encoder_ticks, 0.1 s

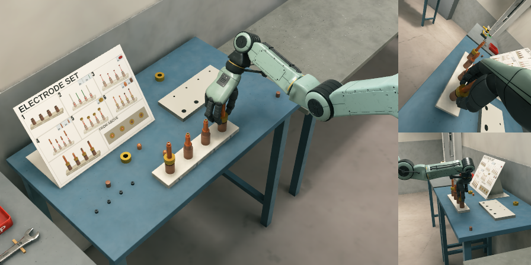R joints 12 42 54 37 -98 -91, 703 -10 87, 1 0 -100, 11 99 0, 34, tips 19 29 148, 31 82 150, 8 82 149, -13 48 79. Torso joints 734. Base. Camera -47 1037 1402, 43 -52 -74, -77 -63 0
2185,2521,2666,2470,935,1011,34,19,29,148,31,82,150,8,82,149,-13,48,79,734,0,0,2048

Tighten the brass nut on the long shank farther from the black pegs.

2181,2556,2604,2465,912,934,27,19,32,148,31,77,150,8,78,149,-13,48,80,734,0,0,2048
